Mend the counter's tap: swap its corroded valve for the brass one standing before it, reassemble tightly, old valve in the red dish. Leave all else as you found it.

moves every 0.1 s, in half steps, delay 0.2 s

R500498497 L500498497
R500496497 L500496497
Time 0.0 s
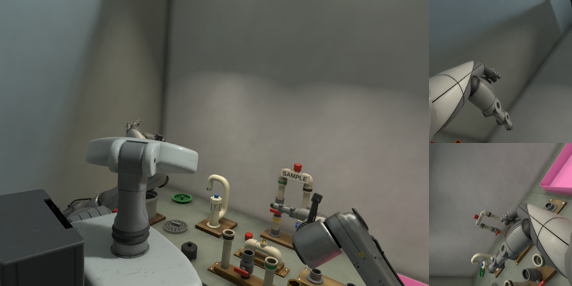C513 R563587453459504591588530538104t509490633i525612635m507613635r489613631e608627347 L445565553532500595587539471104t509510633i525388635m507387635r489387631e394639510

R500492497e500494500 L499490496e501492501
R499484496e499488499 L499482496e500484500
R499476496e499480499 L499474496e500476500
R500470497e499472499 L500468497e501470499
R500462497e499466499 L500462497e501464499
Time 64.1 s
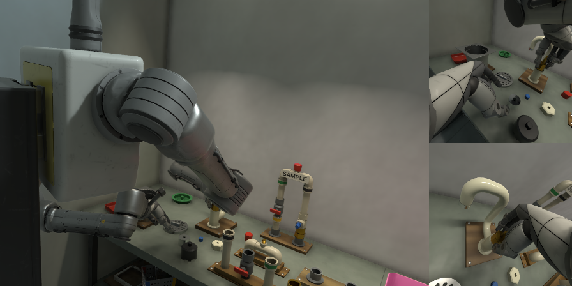C513 R514630544501600500593499538027t515528634i525572635m507571636r489543571e518576450 L474634504563574524536500407033t513483634i516416635m506453580r489456571e367611471

R502498496499394501500t500499500i500496500e602462450
R499498496500388503500t501506499i500499500m500497499
R496498496500388503500t501514497i499495498m500493497r500501498
R497496497500390503500t502521494i498491497m499489496r500500497
R497496497500402503500t502521494i498489497m499488496r500500497
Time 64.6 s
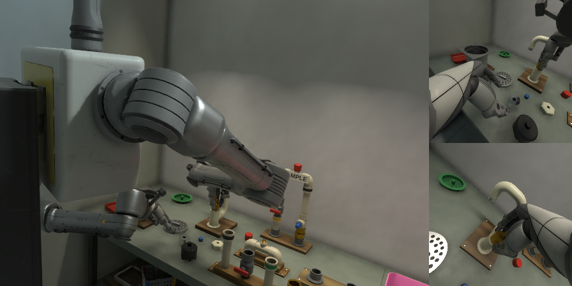C513 R514630544501600499525501597025t515529634i526571636m507570635r489543571e543565439 L475634504563574524536500407033t513483634i516416635m506453580r489456571e367611471

R497496497501416504500t501520494i499489497r500500497
R499496496501424504500t501520494m500488495r500500497
R500496497500432503500t501520494r500500497e492422549
R500496497500438500500t501520494r500501497
R499494499500438500500t501520494r500501497e468524525
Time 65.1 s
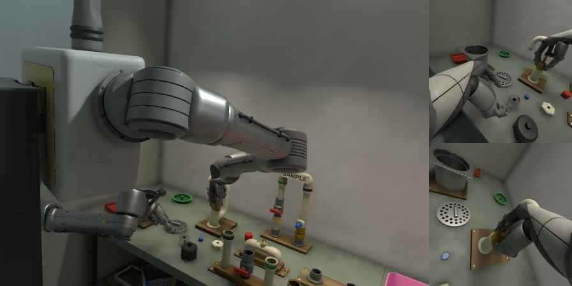C513 R515630544501600500444501583023t515530634i526570635m506569635r489544565e549542446 L475634504563574524536500407033t513483634i516416635m506453580r489456571e367611470

R499496499499432501500t501520494r500501497e450556523
R500496497499422501500t501520494m500489496
R499496496499420501500t501520494r500501498
R497496494499448501500t501520494
R497494494499480501500t500520494r500502499
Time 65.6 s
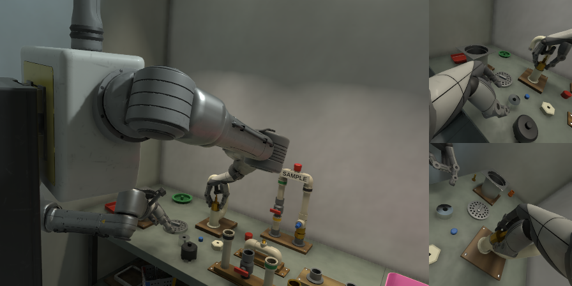C513 R514630544500600500407500537023t515530634i526570635m507569635r489545561e534550457 L475634504563574524536500407033t513483634i516416635m506453580r489456571e367611470

R499494493499496499500t500520494
Rt500514497i498493498m500492497
Rt500515496m500491496 L499498496
Rt500517495i499491497m500490496
R500494494500500500500t500514496i499493498m500492497
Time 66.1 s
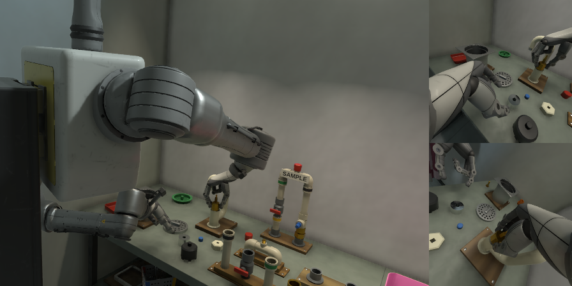C513 R514630544500600500404500528024t515529634i525570635m507569636r489547560e530549459 L475634504563574524536500407033t513483634i516416635m506453580r489456571e367611470

R500494494501500499500t500505499i500498499m500497499
R500492494503502497500t500499500i500501500m500501500
R499490493506504497500
R499492493507504496500t500499500i500501500m500501500
R500496494506502497500
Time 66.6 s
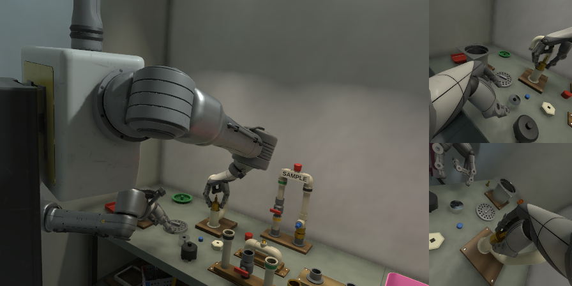C513 R514629544502600503405501530027t515528634i526571635m507571636r489547560e534549457 L474634504563574524536500407033t513483634i516416635m506453580r489456571e367611470

R499500496506508497500t500497500i499503500m500502499
R500502497504538499500t499496500i499504500m500506499r500498503
R501500499504570502500t500497500i500503500m500505499r500497507e561490448
R502498496504582504500t500499500m500502500r500497507
R499498493505578506500t500501500r500499506e541512450
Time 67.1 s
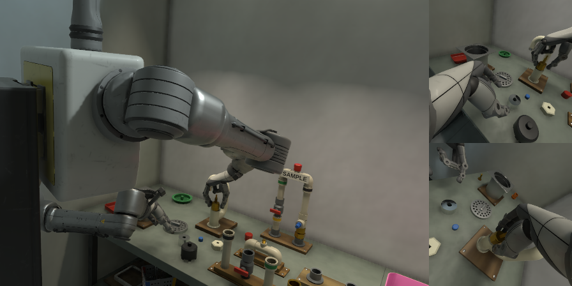C513 R515630544506600504421502562036t514524634i525576635m507577635r489544565e543549449 L475634504563574524536500407033t513483634i516416635m506453580r489456571e367611470

R495498494505574506500r500500504
R492498497505578506500r500500503e497588445
R494498500507590504500
R499500499507600504500
R500498500507608504500e430596487
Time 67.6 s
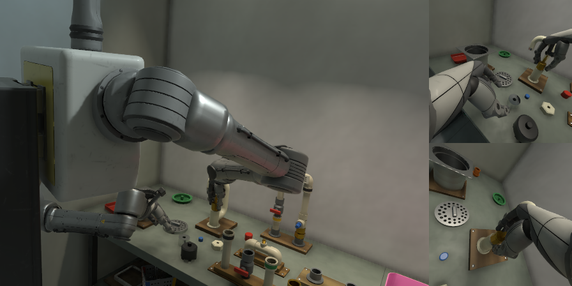C513 R514629544504600504477497597034t514525634i526576635m507576635r489544571e546563435 L475634504563574524536500407033t513483634i516416635m506453580r489456571e367611470

R500498500506610503500
R500498500506610503500e404560530
R499500499506612503500
R499500499503612503500e401514564
R497500497501594501500e432482567
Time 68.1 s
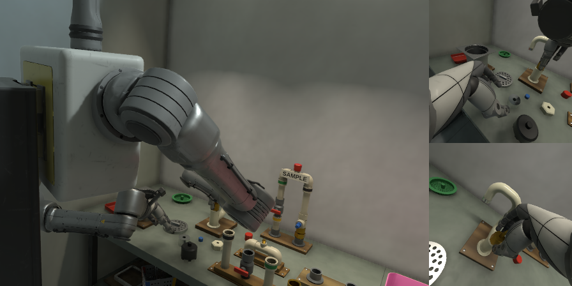C513 R514629544502600506571494570034t514525634i526576635m507576635r489544571e524583439 L475634504563574524536500407033t513483634i516416635m506453580r489456571e367611470

R499498499501552499500
hold
hold
hold
R500498497496500501500t501503500i500497500m500497500e507486507
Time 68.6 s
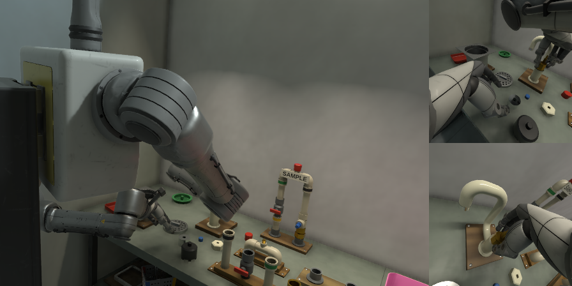C513 R514629544504600506594495534034t514525634i526576635m507576635r489544571e515581447 L475634504563574524536500407033t513483634i516416635m506453580r489456571e367611470

R500498497493498504500t501505500i500495500m500495500e511480512
R501498499493498504500t501505500i500495500m500495500e511480512
R501498499493490504500t500500499i500495500m500495500e522478509
R501498499494452503500t500499500i500494500m500495500e570466486
R501498499499412501500t501506499i499498499m500498499e603462460
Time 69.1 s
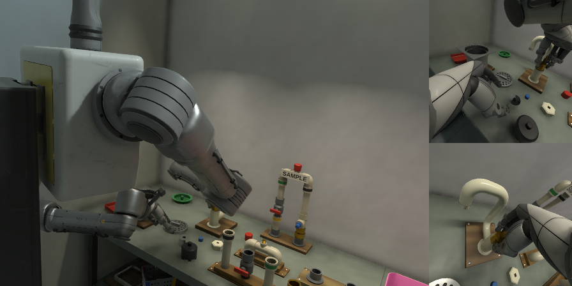C513 R514630544501600500593499537027t515528634i526571636m507571636r489544571e518577449 L474634504563574524536500407033t513483634i516416635m506453580r489456571e367611470

R502498496500394503500t502516497i499496498m500496498r500500498
R500498494500390503500t503524493i499493497m500493496r500500497
R500498494500388503500t502523493i499491497m500492496r500500497
R500498497500390503500t502522493i498490497m499490496r500500497
R500498497500402503500t502520494i498489497r500500497
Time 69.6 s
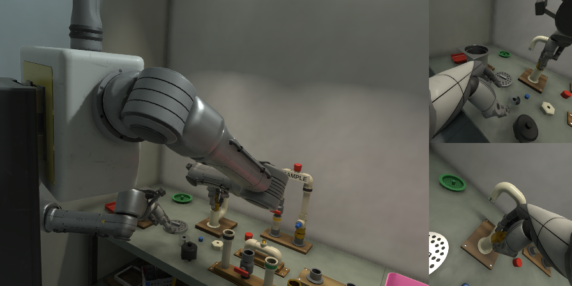C513 R514630544501600499525501597023t515531634i526570635m507571635r489544568e542566439 L475634504563574524536500407033t513483634i516416635m506453580r489456571e367611470

R500498497500414503500t502520494r500500497
R501498499500422503500t501520494r500501497
R503498497501430501500t501520494r500501497
R503498500500436500500t501520494r500501497
R501496499500436500500t501520494e467524526
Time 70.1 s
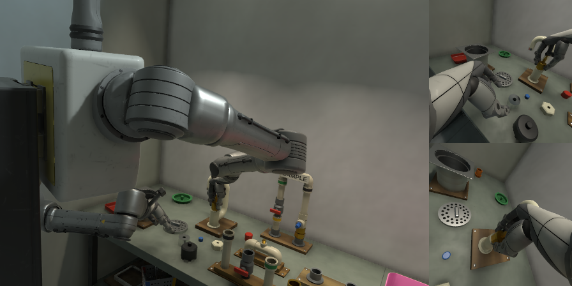C513 R514630544501600500448501586023t515531634i526570635m506570635r489545563e549543446 L474634504563574524536500407033t513483634i516416635m506453580r489456571e367611470

R501496499499426501500t501520494r500501498e445554530
R503498500499416501500t501521494
R499496499499424501500t501520494r500502499
R497490497499456501500t501520494
R497486497500486500500t501520494
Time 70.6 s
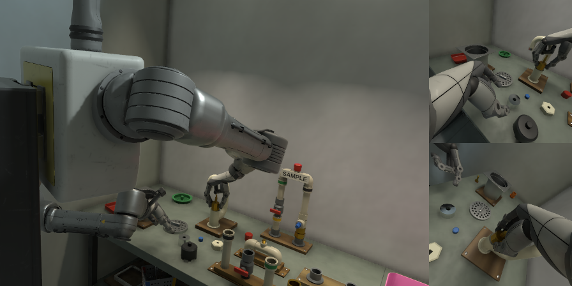C513 R515630544500600500406500534023t515531634i526570635m506570635r489546560e533550457 L475634504563574524536500407033t513483634i516416635m506453580r489456571e367611470

Rt501520494
Rt501521494m500490496
Rt501520494
Rt501520494
Rt500512497i499493498m500493498
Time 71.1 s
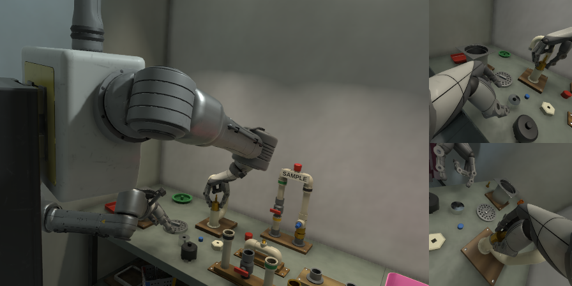C513 R514629544500600500404500529023t515531634i526570635m506571635r489547560e532550459 L475634504563574524536500407033t513483634i516416635m506453580r489456571e367611470

R499490496503500497500t500502500i500499500m500499500
R499492496506502497500t500500499i500501500m500501500
R499494496506504497500t500500499
R499500496506502497500i500501500m500501500
R499502496506502497500t500499500i500501500m500501500
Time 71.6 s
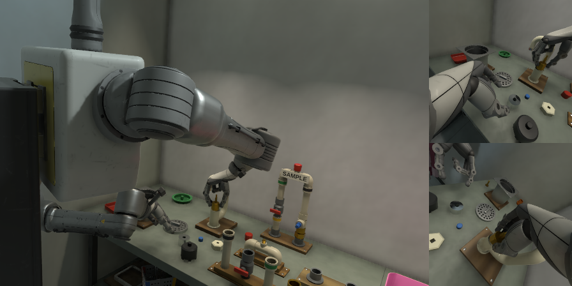C513 R514628544502600502405501530027t515528634i526572636m507572636r489547560e535549456 L474634504563574524536500407033t513483634i516416635m506453580r489456571e367611470

R500502494504516496500t500497500i500504500m500504500
R502502496504550499500t499496501i500504500r500498504
R502500496504576504500t500497500r500499505e562490447
R500498494505582506500t500499500r500499506e554494446
R497498494505578506500r500499506e533530447
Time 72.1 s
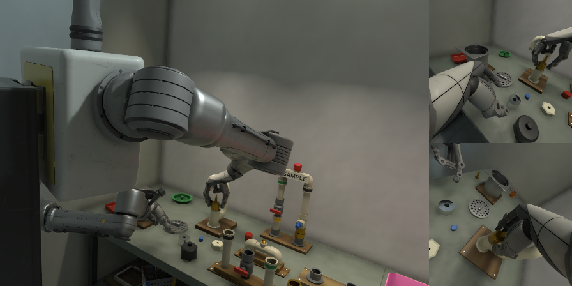C513 R515629544505600504424501566035t514525634i526576636m507576636r489546564e545549448 L475634504563574524536500407033t513483634i516416635m506453580r489456571e367611470

R493498496505576506500
R494500497505584506500r500498504
R496500498507594504500
R500500500507604504500
R501498499506610503500e419592496
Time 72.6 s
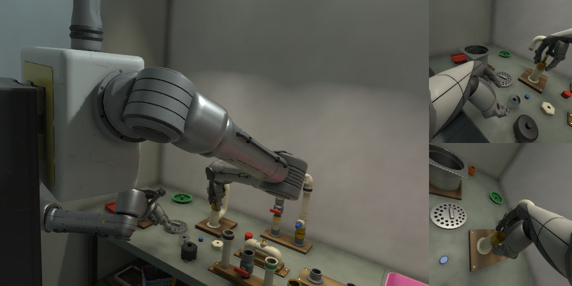C513 R514629544503600504484496599035t514525634i526576636m507576636r489543571e545566434 L475634504563574524536500407033t513483634i516416635m506453580r489456571e367611470

R501500499506612503500
R500500500506612503500e398552538
R499500499503612503500e398528555
R497500497503610503500e419488574
R499500496503578500500e454472560
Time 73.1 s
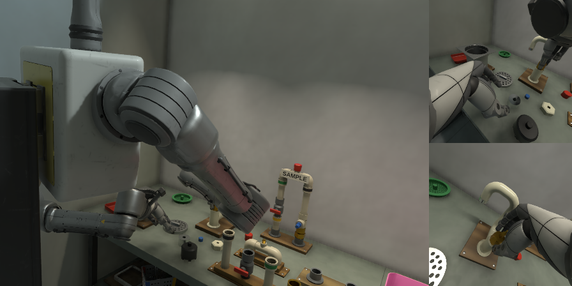C513 R514629544502600506577495564035t514525634i526576636m507576636r489543571e521584440 L474634504563574524536500407033t513483634i516416635m506453580r489456571e367611470

R502498496500534497500
hold
hold
R499498499496498501500t500501500i500498500m500499500e503490509
R497498500493498504500t501504500i500494500m500495500e508482512
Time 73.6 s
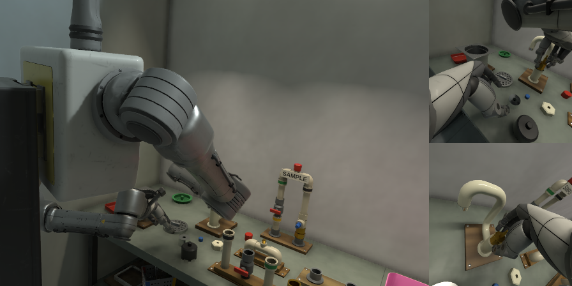C513 R514629544504600506594494533035t514525634i526576636m507576636r489543571e516580447 L475634504563574524536500407033t513483634i516416635m506453580r489456571e367611470

R500498500493498504500t501505500i500494500m500494500
R501500499493490504500t501505500i500493499m500494499e521478508
R501498499494452503500t500499500i500493500m500494500e571462488
R503498497497412503500t500504499i499497499m500497499e603460460
R500498494500392503500t501513496i498495498m500495497r500501498
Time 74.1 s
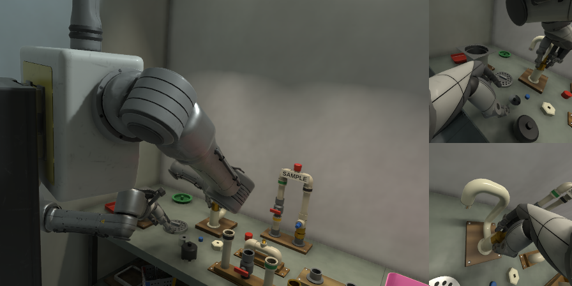C513 R514629544501600500588499548025t515528634i526569636m506570636r489543571e523574448 L474634504563574524536500407033t513483634i516416635m506453580r489456571e367611470

R499498493500388503500t502522494i498493497m500492496r500500497
R500498494500388503500t502522493i499491497m500491496r500500497
R502498496500390503500t501520494i499490497m500490496r500500497
R502498496500402503500t501519494r500500497
R500498497500416503500t501519495i498490497r500500497
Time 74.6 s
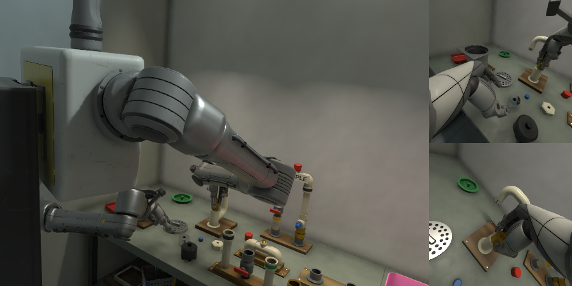C513 R514630544501600499496501600023t515531633i526569635m507570635r489544567e545561439 L475634504563574524536500407033t513483634i516416635m506453580r489456571e367611470

R500498497500424503500t501519494r500501497
R503498497501432501500t501519494r500501497
R504498499500436500500t501519494r500501497
R503496500500436500500t501519494r500501497e467520526
R501498499499428501500t501519494e447554528
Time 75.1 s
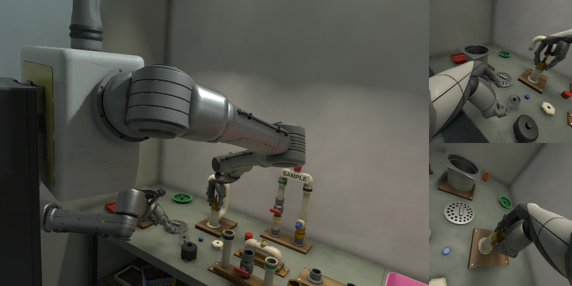C513 R514630544501600500439501580023t515531633i526569635m507570635r489545563e547542448 L474634504563574524536500407033t513483634i516416635m506453580r489456571e367611470

R501498499499418501500t501519494r500501499
R500496497499420501500t501519495m499489496r500501499
R497490497499452501500t501518495
R496486496t501518495
Rt501519494
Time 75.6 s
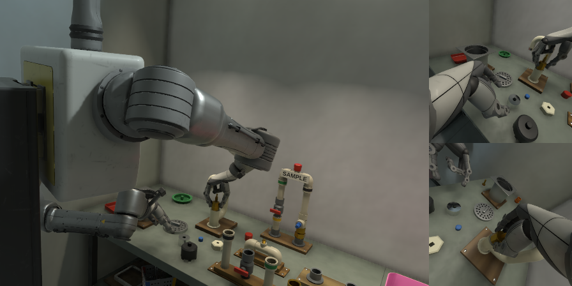C513 R514629544500600500404500529023t515530634i526568635m507570635r489546560e531549459 L474634504563574524536500407033t513483634i516416635m506453580r489456571e367611470

Rt501520494m500490496
Rt501520494
Rt501520494
Rt501520494
Rt501520494
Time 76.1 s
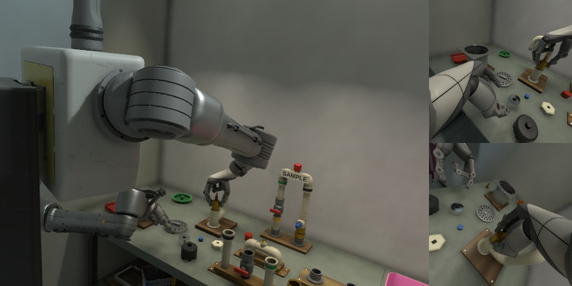C513 R514628544500600499404500529023t515530634i526568635m507570635r489546560e531549459 L475634504563574524536500407033t513483634i516416635m506453580r489456571e367611470

Rt501520494
R499496496t501520494
Rt501520494
Rt501520494
Rt501520494
Rt501520494 Li500501500
R499482496t501520494 L508496506t501497500i500504500
R499462496t501520494 L519490520t501493500i500508500
R506446495t501520494 L533484538t502490500i500510500
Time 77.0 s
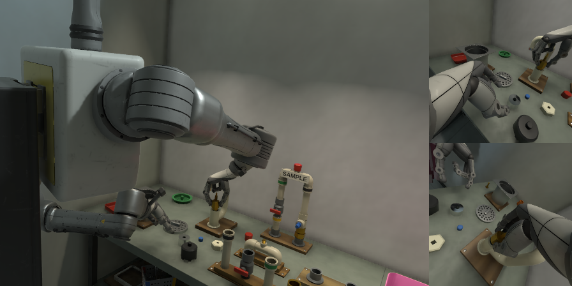C513 R514628544500600499404500529023t515530634i526568635m507570635r489546560e532548459 L475634504563574524536500407032t513483634i516416635m506453580r489456571e367611471

R510438490t501520494 L545482551t502490500i500511500e554514537
R526444478t500520494 L556478562t502491500i500506500e565514548
R549454465t500520494 L562474571t500498500i500505500e574512552
R564458454t500520494e554474458 L563472572t500498501e576506552
R569458448t500520494e552474456 L563472572t499500500i500503499e575502553
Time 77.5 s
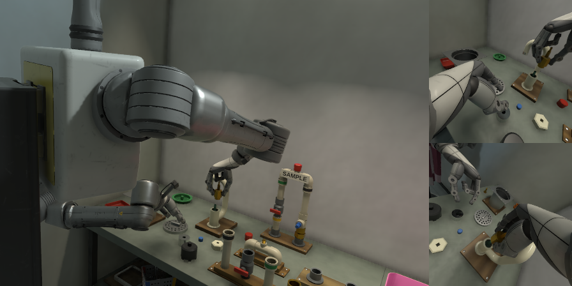C513 R518614541501600499404501529023t515530634i526568635m507570635r489546560e543541452 L486630518563574524536500407013t515470634i517429636m506453580r489456571e382614480

R562462452t500520494e541478462 L563472572t501493499i501508498m500500499r500500499e573496554
R549470462t500520494 L562474571t501498500i499500500m500500501r500500501e572494553
R529482478t500520494 L556494560i499498501m500500501r500500501e562492543
R510492490t500520494 L551518542e551492531
Rt500520494 L542530527i500499500e537490531
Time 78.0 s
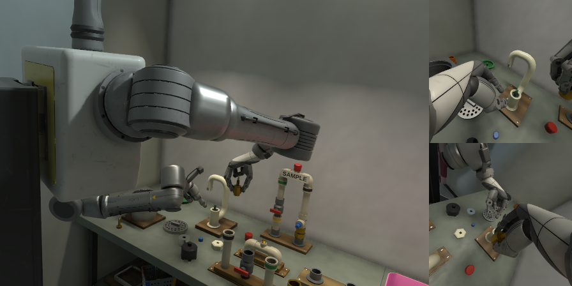C513 R534605530500600500404500529023t515530634i526568635m507570635r489546560e554536442 L504624538563574524536500407007t516467634i517433635m507453580r489457571e400613494

Rt500520494 L529530514e524488537
Rt500520494 L515520505e513490531
Rt500520494 Le507496516
Rt500520494 L500500497500500500500
Rt500520494
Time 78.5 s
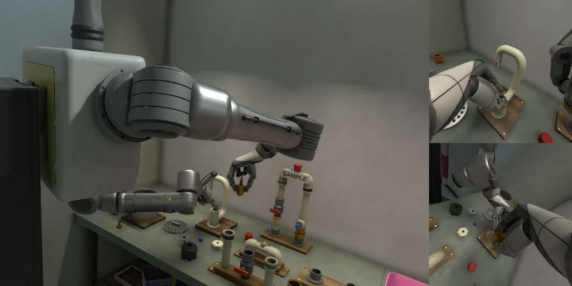C513 R535605530500600499404500529023t515530634i526568635m507570635r489546560e554536442 L513631544563574524536500407009t516468634i517432635m507453581r489456572e405611500

Rt500520494i498491497 Lt500499500
Rt500520494 Lt501495500i500504500
Rt500520494
Rt500520494 Lt501495500i501505500
Rt500520494 Lt501495500i501505500
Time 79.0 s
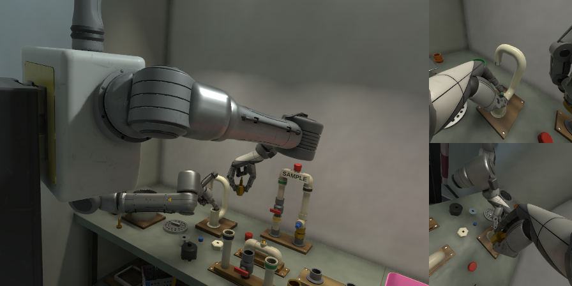C513 R535605530500600499404500529023t515530634i526568635m507570635r489546560e554536442 L513631544563574524536500407003t516463634i517435635m507453581r489456572e406611500

Rt500520494 Lt501496500i501505500
Rt500520494 Lt501495500i500505500
Rt500520494 Lt500496498i500504498m500500499r500500499
Rt500520494 Lt501491496i501509496m500500497r500500497
Rt500520494 L499486499t501485494i502514494m500500496
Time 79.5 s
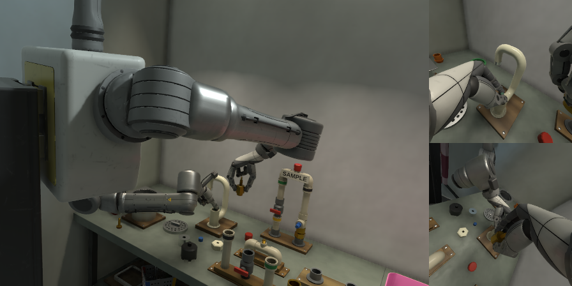C513 R535605530500600499404500529023t515530634i526568635m507570635r489546560e554536442 L513631544563574524536500407000t517460635i517439636m507453580r489456572e406611500

Rt500520494 L499470499t501485495r500500497
Rt499520494 L492454500500498500500t501486495i502514495m500500497r500500497
Rt499520494 L482444501500496500500t501486495m500500497r500500497e505496509
Rt499520494 L459444506500490500500t500488496i502512495m500500497r500500497e493498507
Rt499520494 L433448514500484500500t501487495i503514494m500500497r500499497e480500499
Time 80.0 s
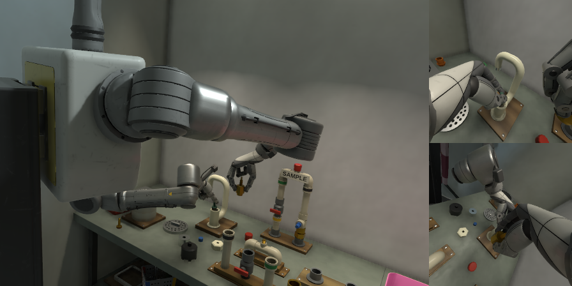C513 R535605530500600499404500529023t515530634i526568635m507570635r489546560e554536442 L511622544563574525537499407000t517458634i517440635m507452575r489456566e406611501

Rt499520494 L416452516500480500500t501485495i503515494m500500497r500499497e470502495
R497496497t499520494 L409456517501478501500t501485494m500500497r500499497e468502495
Rt499520494 L405468519501476501500t501485494m500500497e461502493
Rt499520494 L402480521501476501500t501485495m500500497r500499498e454502492
Rt499520494i499491498 L402490521500478500500t501486495m500499497e445502489
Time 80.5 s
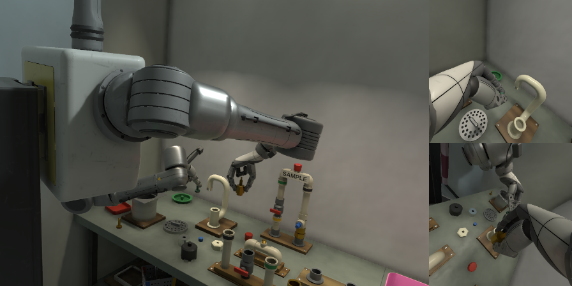C513 R535605530500600499404500529023t515530634i526568635m507570635r489546560e554536442 L487610550556574537555499416000t517458633i519440635m507452570r489455562e397612500

Rt499520494 L399496521500478500500t501486495r500499499e442500486
Rt499520494 L399498521501478501500t501485495e441496484
Rt499520494 L399500521501478501500t501485495e446498474
Rt499520494 L399500521501478501500t501486495e457504452
Rt499520494 L399500521501476501500t501486495e459502454
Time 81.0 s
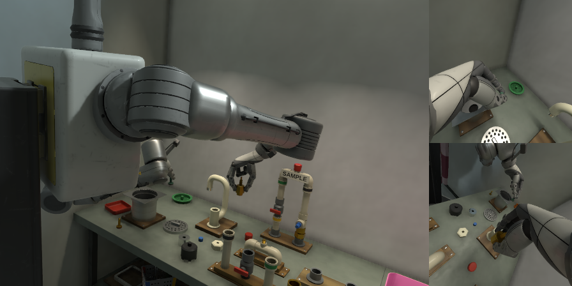C513 R535605530500600499404500529023t515530634i526568636m507570635r489546560e554536442 L462609557549574546569499427000t517458634i519440635m507451568r489454560e380611495

Rt499520494 L400504520501476501500t501486495e454494469
Rt499520494 L402510521501476501500t501486495e448490477
Rt499520494 L405524521500476500500t501486495e450488473
Rt499520494 L410540519500476500500t501486495e456490468
Rt499520494 L420556515501476501500t501486495e464492465
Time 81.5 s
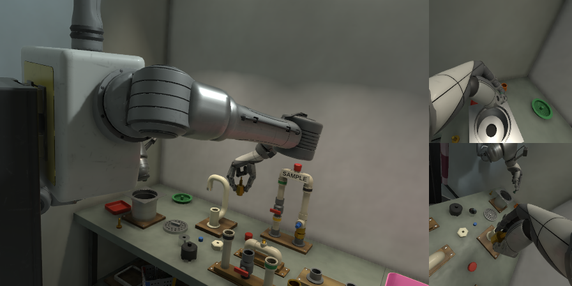C513 R535605530500600499404500529023t515530634i526568636m507570635r489546560e554536442 L435612564539574555582499443000t517458634i519440635m507451568r489454560e366609485

Rt499520494 L432570512501476501500t501486495e477494467
Rt499520494 L439578511501476501500t501486495e485496470
Rt499520494 L443582510500478500500t501486495e492498474
Rt499520494 L450580509500480500500t501486495e498500480
Rt499520494 L459576506500484500500t502486495e503502486
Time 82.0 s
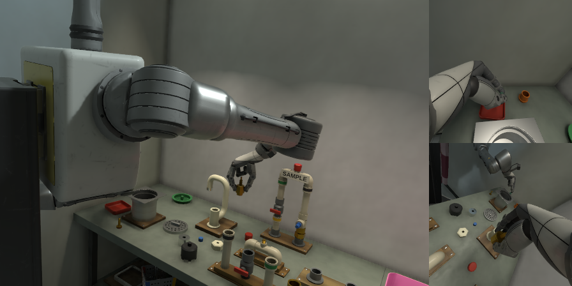C513 R535605530500600499404500529023t515530634i526568636m507570635r489546560e554536442 L416631568526574562593500462000t517458634i519440635m507451568r489454560e358607475

Rt499520494 L473562503500490500500t502486495e506504492
Rt499520494 L489546500t502486495e507504499
Rt499520494 L499524496t502486495
Rt499520494 Lt501489496i501512495
Rt499520494 Lt501494498i500507497
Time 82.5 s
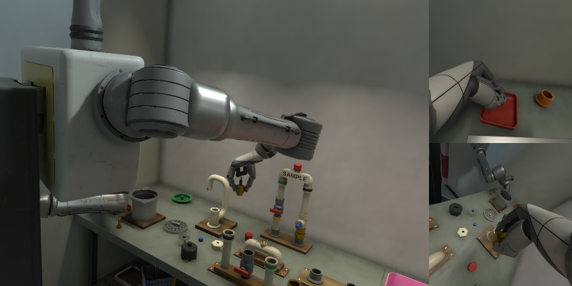C513 R535605530500600499404500529023t515530634i526568636m507570635r489546560e554536442 L409647570521574564595500470000t517458634i519440635m507451568r489454560e359608473

Rt498520494 Lt501495499i500506498
Rt498520494 Lt501494498m500500501
Rt498520494
Rt498520494
Rt498520494 L499496499
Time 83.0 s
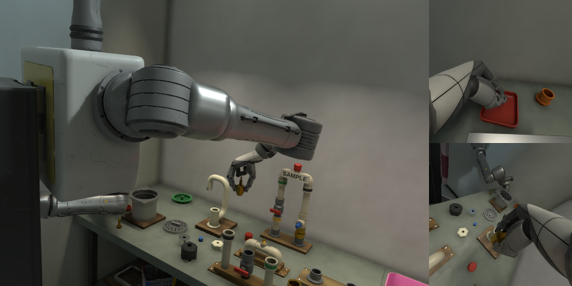C513 R535605530500600499404500529023t515530634i526568636m507570635r489546560e554536442 L409647570521574564595500470000t517459634i517439635m507451568r489454560e359608473

Rt498520494
Rt498520494
Rt498520494
Rt498520494 L500498497
Rt498520494 L500490497
Rt498520494 L497466497
Rt498520494 L493444498
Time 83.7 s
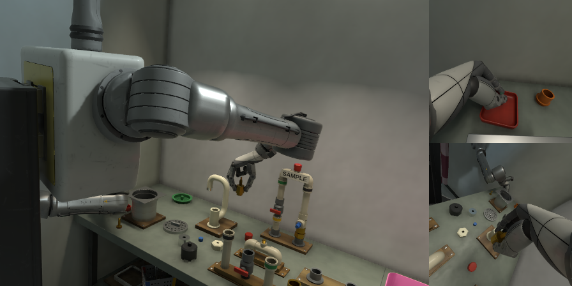C513 R535605530500600499404500529023t515530634i526568636m507570635r489546560e554536442 L409647570521574564595500470000t517459634i517439635m507451568r489454560e359608473

Rt498520494 L483442497e486494508
Rt498520494 L472456496t500494498i501508497r500500501e477490505
Rt498520494 L462484498t500494499i501507498e473486495
Rt498520494 L460512499t500494499e475486491
Rt498520494 L470538498t500494498e485492490
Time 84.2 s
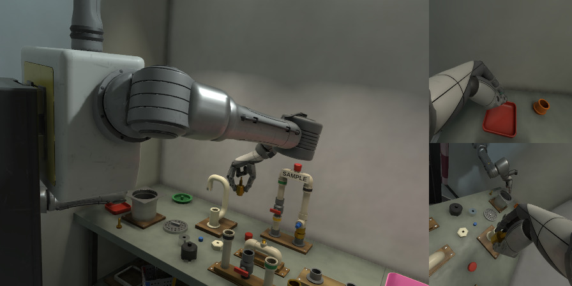C513 R535605530500600499404500529023t515530634i526568636m507570635r489546560e554536442 L405635570521574564595499469000t517459634i517440635m507451568r489454561e353605472

Rt498520494 L483550497t500494498e497498494
Rt498520494 L493544496t500493498e503502497
Rt498520494 L499530496t500492497i501509497r500500499e506504500
Rt498520494 L500514497t500495498i501504498e507502502
Rt498520494 Lt500494498i501506498e506502503
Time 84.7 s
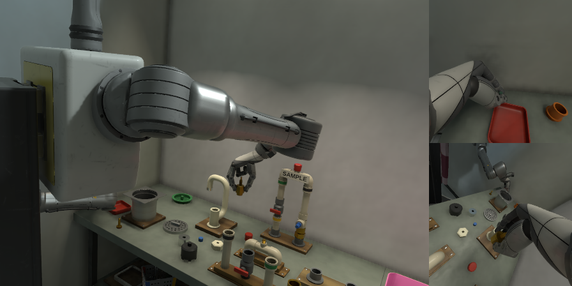C513 R535605530500600499404500529023t515530634i526568636m507570635r489546560e554536442 L399646570521574564595500470000t518456633i518443634m507451568r489454561e351604470

Rt498520494 Lt500492497i501508497m500500499
Rt498520494 L500498497t499503501i499496501m500502508r500502508
Rt498520494 Lt500500502i500499502m500502512r500503511
Rt498520494 Lt500499501i500501501
Rt498520494 Lt500497500i500504500
